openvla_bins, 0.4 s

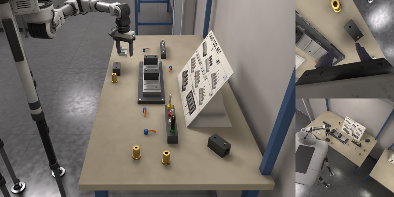R -122 -248 1448, 1 81 58, -89 -26 38, 66. Base. Camera 1610, 0 -82 -57

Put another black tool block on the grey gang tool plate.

95 148 139 127 66 83 153 128 128 128
